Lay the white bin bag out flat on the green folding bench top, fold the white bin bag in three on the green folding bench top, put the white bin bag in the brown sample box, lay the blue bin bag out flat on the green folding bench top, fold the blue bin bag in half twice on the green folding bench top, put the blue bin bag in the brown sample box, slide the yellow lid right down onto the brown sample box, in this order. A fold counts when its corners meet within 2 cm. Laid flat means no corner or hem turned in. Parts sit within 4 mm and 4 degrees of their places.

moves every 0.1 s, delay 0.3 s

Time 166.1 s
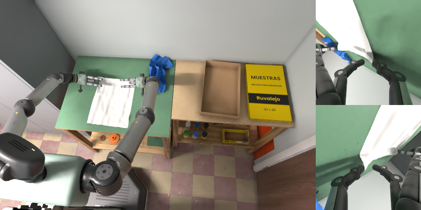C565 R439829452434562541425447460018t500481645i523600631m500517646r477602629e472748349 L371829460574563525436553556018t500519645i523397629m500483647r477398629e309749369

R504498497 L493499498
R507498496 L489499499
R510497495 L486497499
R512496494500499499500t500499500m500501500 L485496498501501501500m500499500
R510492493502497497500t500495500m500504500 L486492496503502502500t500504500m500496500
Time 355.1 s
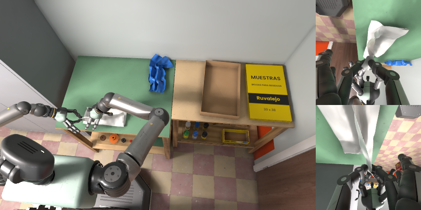C565 R378808379438579503503506400000t500490646i523577645m500507648r477577645e490741345 L359808377571570503503493600000t500508646i523412640m500493649r477411640e254734326

L502499499
hold
hold
hold
hold
hold
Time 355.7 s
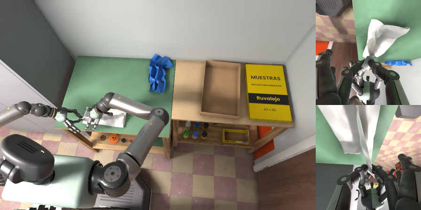C565 R378808379438579503503506400000t500490646i523577645m500507648r477577645e490741345 L359808377571570503503493600000t500508646i523412640m500493649r477411640e255735327

hold
hold
hold
hold
hold
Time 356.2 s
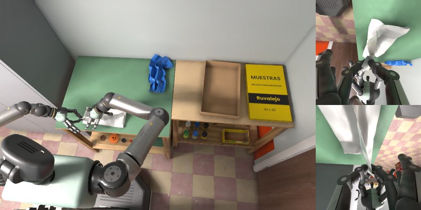C565 R378808379438579503503506400000t500490646i523577645m500507648r477577645e490741345 L359808377571570503503493600000t500508646i523412640m500493649r477411640e255735327

hold
hold
hold
hold
hold
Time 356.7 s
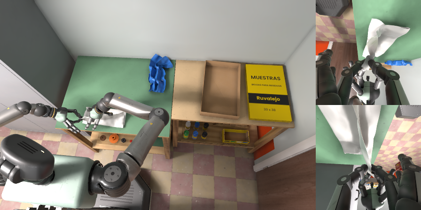C565 R378808379438579503503506400000t500490646i523577645m500507648r477577645e490741345 L359808377571570503503493600000t500508646i523412640m500493649r477411640e255735327

hold
hold
hold
hold
hold
hold
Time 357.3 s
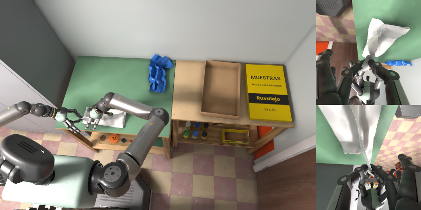C565 R378808379438579503503506400000t500490646i523577645m500507648r477577645e490741345 L359808377571570503503493600000t500508646i523412640m500493649r477411640e255735327

Lt500494498i500499500m500511495
R500500499 L500500499t500500499i500496498m500505496r500496497
R499500499 Lt500509499i500491494m500493497r500490493
R499500499 L499500500t500516500i500487491m500485498r500488491
R499500500 L498500500499501500500t500516500i500489491m500483499r500490492
R499500500499500500500 L498500500t500511500m500488500
R498501499 L499501500499501501500m500495500r500496497
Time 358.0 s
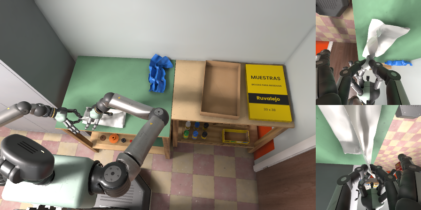C565 R377808379438579503503506400000t500490646i523577645m500507648r477577645e490741346 L359808377571570503503493600003t500512645i523407636m500491647r477405636e255735327

R498501500499500500500 L498501500
L498500500499501500500r500498498
R499500500499500500500 L499501499
R498500500 L499503500499501500500
R498501501499501500500 L499505502497502500500
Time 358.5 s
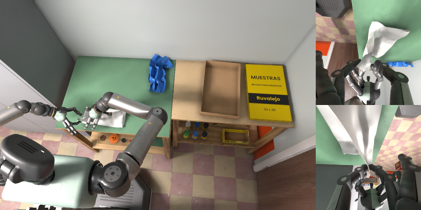C565 R376809379438579502503505400000t500490646i523577645m500507648r477577645e488741346 L358809378571571500504495600030t500525645i523398629m500477647r477398630e255735327

R498501502498501500500 L499509504495502499500
R498502504497501500500 L499515505493502499500e511505516
R498502505497502501500 L500519506491502499500
R499502505497502501500 L500520507491502498500
R500502505497501500500 L500520504493502499500
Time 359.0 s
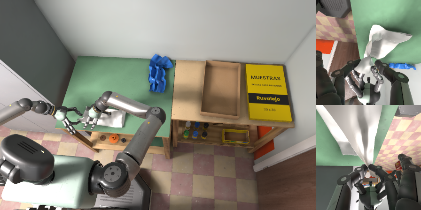C565 R375810380439579500502502400000t500490646i523577645m500507648r477577645e486742347 L357813379572570494507501600030t500525645i523397629m500477647r477397629e257736330

R500502505498501500500 L500520503496502500500
R500503504 L500518500498501500500
R501503504 L501515496498500500500
R502502504 L500513493
R502502505 L500511491499500501500
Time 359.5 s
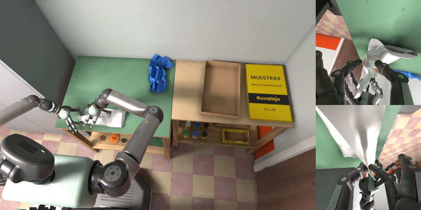C565 R374812383438579498500497400000t500490646i523577645m500507648r477577645e483742349 L356823382573566483511513598030t500525645i523397629m500477647r477397629e264741338

R501502505 L499510490498500501500
R501503506 L499508490
R502505508499501500500 L499506491
R503507510498502500500 L499504492
R503510513497503500500 L500502495
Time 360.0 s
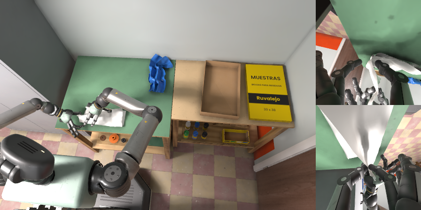C565 R374814386438579498500497400000t500490646i523577645m500507648r477577645e482743349 L356830378572566480511517598030t500525645i523397629m500477647r477397629e265744338

R503513517496503500500 L501501497
R503515517495503500500
R502515514495503501500
R502514511496502501500
R503513508496502500500
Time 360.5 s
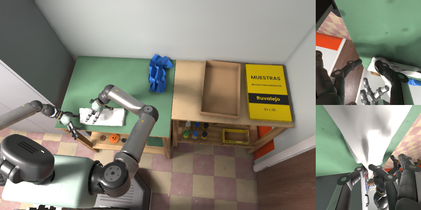C565 R375820395438579495495490401000t500490646i523577645m500507648r477577645e477744351 L355833376572566480511517598030t500525645i523397629m500477647r477397629e264745337

R502509505
R502505503499501500500
R501501501
R501499499500500500500
Lt500499500
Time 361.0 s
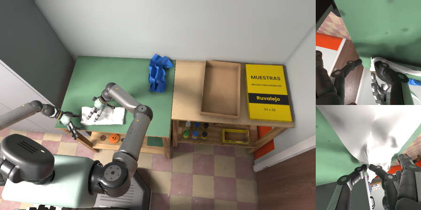C565 R376827400438578492492483402000t500490646i523577645m500507648r477577645e470746352 L355833376572566480511517598030t500525645i523397629m500477647r477397629e264745337

hold
hold
hold
hold
hold
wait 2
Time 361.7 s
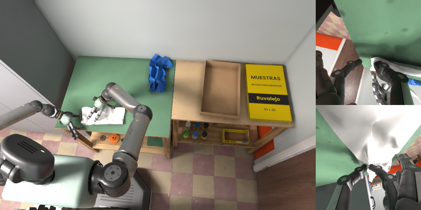C565 R376827400438578492492483402000t500490646i523577645m500507648r477577645e469747353 L355833376572566480511517598030t500525645i523397629m500477647r477397629e264745337

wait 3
L500499499
L499498500
L498497501
L496497501
L491497502
L486497502t500501500
L482497502
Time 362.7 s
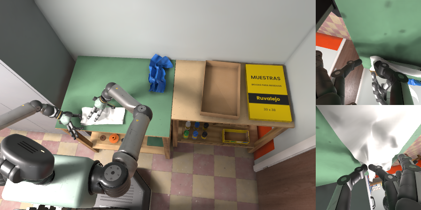C565 R376827400438578492492483402000t500490646i523577645m500507648r477577645e469747353 L355832376572566480511517598029t500524645i523397629m500477647r477397629e264745337

Ri500501500m500485493r500501500 L480497503
Rt500505497i500507497m500491495r500507497 L483497503
R501500499t500495498i500515491m500504497r500516491 L487495503
Rt500488498i500522485m500512498r500517490 L492494503501500501500
Rt500486499i500517488m500514499r500515490 L495493502
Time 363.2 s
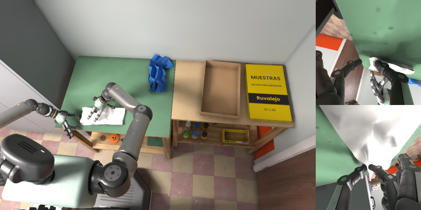C565 R376827400438578492492483402000t500490646i523578645m500507648r477578645e469747353 L346831378572566480511517598030t500525645i523397629m500477647r477397629e262742335

R500500499r500512491 L498492501501500502500
Rt500495500i500505496 L499491502501500502500
R501500499m500502500 L499491503502501501500
L499492503502501501500
R501500500i500501499 L500491502501500502500
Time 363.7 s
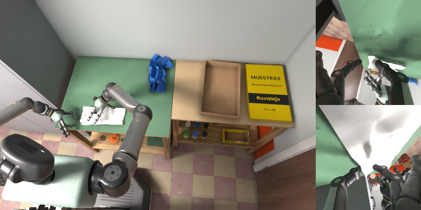C565 R376828400438578492492483402023t500479645i523600631m500519646r477598633e469747353 L341828379571567481511516598030t500525645i523397629m500477647r477397629e260740334

R501500501 L500490502502500503500
R501499503501500500500 L501488503503500503500
R502499505502500500500 L503486504503501504500
R502499506503500500500 L505484505504501505500
R503498507504500499500t500498500m500502500 L506483506505501506500
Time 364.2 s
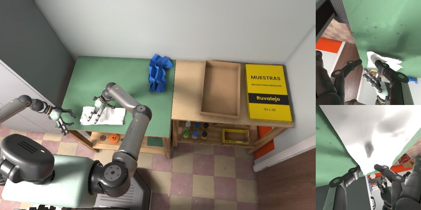C565 R376828401438578492492483402026t500477645i523602629m500521646r477602630e469747353 L340824381569570483511514598030t500525645i523397629m500477647r477397629e259737333

R504492505505500498500 L506484506505500507500
R505486502505500498500 L508484507505500508500
R509479499504500497500 L509485506505500508500
R513474495504499496500t500498500m500502500 L510487506505501508500
R519474491504499496500t500497500 L509490505505501507500
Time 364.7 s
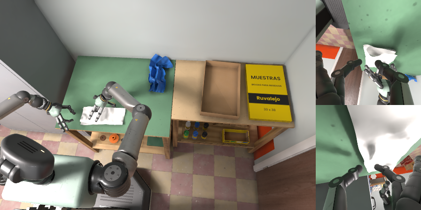C565 R377827405439579496492489401028t500476645i523602629m500522646r477602630e469745353 L342816385561578488511507599030t500525645i523397629m500477647r477397629e259734335

R526479486502499496500t500498500 L506493503503500505500
R535483482501499496500 L504495501
R541487479501499497500 L502498499501500501500
R543490477501498498500
R543491477501498498500e536488479
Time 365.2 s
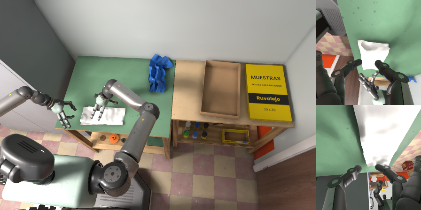C565 R386815402444583501493497400033t500474645i523602629m500525646r477602630e480738351 L346811389550586494511500599030t500525645i523397629m500477647r477397629e262731339

R540491479501499498500 Le502496504
R536491481500499498500
R526494486500499498500
R516497491500499499500
R507498496
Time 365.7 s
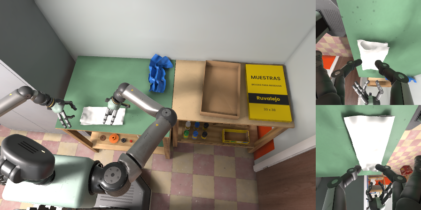C565 R408809391448586503494500400033t500474645i523602629m500525646r477602630e501733340 L346811389550587494511500599030t500525645i523397629m500477647r477397629e262730339

R502499499
R500499499
hold
hold
hold
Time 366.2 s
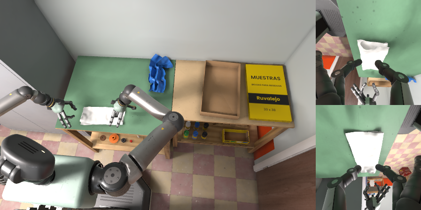C565 R417808387450586502496500400033t500474645i523602629m500525646r477602630e507731335 L346810389550587495511500599030t500525645i523397629m500477647r477397629e262730339

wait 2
R501502495 L501500498499500500500
R501505490498501499500 L503502496498500500500
R501510482496501499500 L505506493497500501500
R501514475495502499500 L506508490495500501500
R502517470494502498500 L508510488494500501500
R501519467494502498500 L509511487494500501500
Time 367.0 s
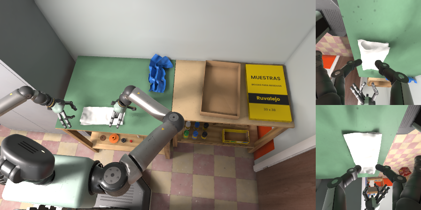C565 R417809385450587501495498400033t500474645i523602629m500525646r477602630e507731335 L347811388550586493511501599030t500525645i523397629m500477647r477397629e262730340

R501519468494502498500 L508512488494500501500
R501518470494502498500 L507512488494500500500
R501518476495502498500 L505513489496500500500
R501516483496501499500 L504514491497500501500
R500514490 L502515493
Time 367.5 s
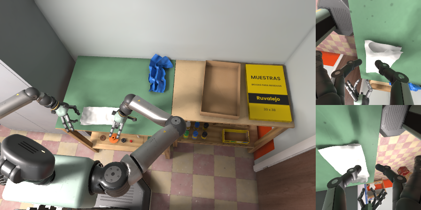C565 R417818369453588494491488401033t500474645i523602629m500525646r477602630e510736331 L351817382548586484511512599030t500525645i523397629m500477647r477397629e266733343

R500512496 L500516495
R500511499 L500516496
R500510500 L500515496
R501509501 L500513496
R501506502 L500509497
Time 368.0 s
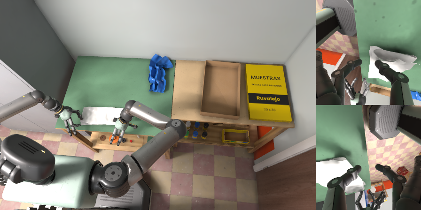C565 R418827361455588489489482402033t500474645i523602629m500525646r477602630e510741330 L353825378548585479511518598030t500525645i523397629m500477647r477397629e268737345

R501503504 L500505497
R501501505 L500502498
R501500506
R501499505
L500497498
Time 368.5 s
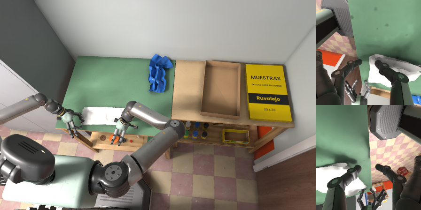C565 R418832363455588489489482402033t500474645i523602629m500525646r477602630e508743330 L352832377548585479511517598030t500525645i523397629m500477647r477397629e269740344

R500498499 L500495497
R499496495 L500492496
R500494492 L500490495
R500489493 L499491494
R500485496e502491501 L499494493
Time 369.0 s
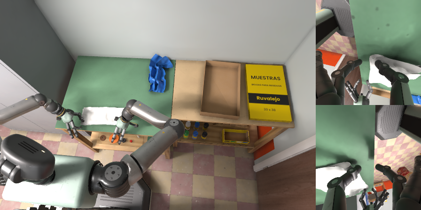C565 R418832365455588489489482402033t500474645i523602629m500525646r477602630e508743331 L352831376548585480511517598030t500525645i523397629m500477647r477397629e268740344

R500482500e501488503 L499499494
R501480505 L500503494
R501480508 L500505496
R501480509 L500507498
R501483509 L500507499
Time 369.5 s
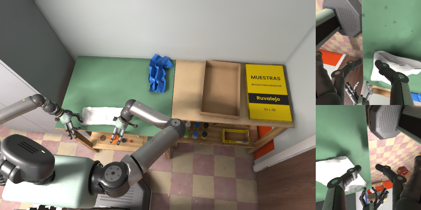C565 R418825363455589489489483402033t500474645i523602629m500525646r477602630e509739330 L352828374548585480511517598030t500525645i523397629m500477647r477397629e266738342

R501486507 L500505499
R501490505 L501503498
R501494503 L501500498
R501497501 L500494499
R500498500 L500487501
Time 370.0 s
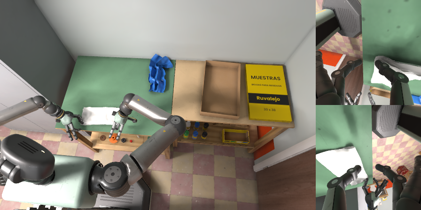C565 R418816368455588489489483402033t500474645i523602629m500525646r477602630e509735332 L352832373548585479511517598030t500525645i523397629m500477647r477397629e267740342

R500498501501500500500 L500481502501500500500
R499497505503500500500 L500476505502500499500
R498494511505499501500 L499473512504500499500
R496492516507498501500 L498473518505500500500
R496491520509497501500 L498475521506500499500
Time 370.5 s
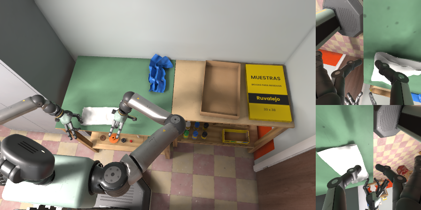C565 R419814369455588489489483402033t500474645i523602629m500525646r477602630e509734333 L352828373548585480511517598030t500525645i523397629m500477647r477397629e266738342

R496491520509498501500 L498478520507500499500
R497492515507498500500 L498484515506500500500
R498494509504499500500 L499490509503500500500
R499497504502500500500 L499495503
L500498500
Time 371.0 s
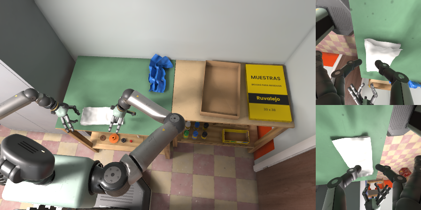C565 R417810379453588500493496400033t500474645i523602629m500525646r477602630e508732334 L351814383549586489511507599030t500525645i523397629m500477647r477397629e264733341

hold
hold
hold
R502503498499500500500 L502502500499500500500
R503508498496501500500 L504506502497500500500
R505516498493502500500 L507512504495500501500
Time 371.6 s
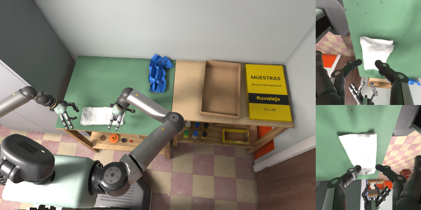C565 R416809382453588503494500400033t500474645i523602629m500525646r477602630e507732335 L350811386549587491511504599030t500525645i523397629m500477647r477397629e264732341

R506522498491502500500 L509516506493500501500
R507525498490502499500 L509519507492500501500
R506525498490502499500 L508520506492500501500e524506520
R504522498493502500500 L506519504494500501500
R503518498497501500500 L504517502
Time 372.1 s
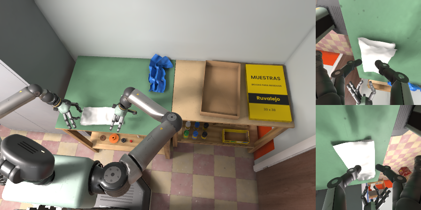C565 R418816381454588495492490401033t500474645i523602629m500525646r477602630e505734336 L353816388549586484511512599030t500525645i523397629m500477647r477397629e269734347

R501516498 L502516499499500500500
R500514499 L500515498
R500511499500500500500 L499512499
R501508499 L499509499
R500504500 L500504499
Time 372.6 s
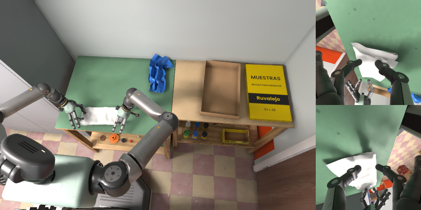C565 R420828381454588487489479403033t500474645i523602629m500525646r477602630e501740338 L356828390548584476511521597030t500525645i523397629m500477647r477397629e278738353

L500501498
R499499501 L499500496
R499499503 L498499495
R499499504 L498499496
R499499504 L498499496
